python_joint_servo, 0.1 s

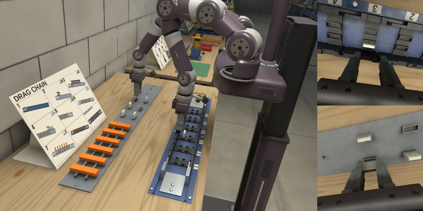R joints -3 68 20 59 -1 33 4, 548 -162 61, 1 0 -100, 1 100 0, 28. L joints -16 57 20 132 0 -29 15, 251 134 76, 1 0 -100, 1 100 0, 42. Torso joints 860. Base. Camera 136 1147 656, 19 -88 -44, -97 -25 7
right.servo_j([-0.060, 1.191, 0.348, 1.021, -0.013, 0.570, 0.078])
right.gripper.move(0.028)
left.servo_j([-0.280, 0.990, 0.345, 2.307, 0.006, -0.506, 0.268])
left.gripper.move(0.042)
torso.move(0.860)
base.move(0.000, 0.000, 0.000)

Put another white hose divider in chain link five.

right.servo_j([-0.095, 1.002, 0.452, 1.220, -0.014, 0.463, 0.115])
right.gripper.move(0.001)
left.servo_j([-0.157, 0.976, 0.258, 2.214, 0.015, -0.311, 0.136])
